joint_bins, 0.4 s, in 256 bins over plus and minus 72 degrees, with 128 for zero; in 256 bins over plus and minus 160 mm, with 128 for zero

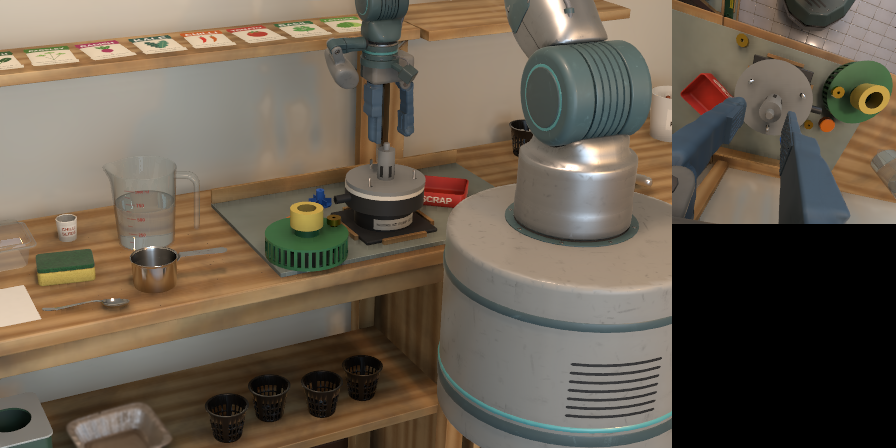R joints -14 50 87 0 43 -3, 638 145 190, 0 0 -100, -30 96 0, 47. Torso joints 326. Base. Camera -1252 515 867, 90 -14 -41, -15 -99 2

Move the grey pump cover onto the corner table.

128 134 127 129 123 127 134 128 128 128 128
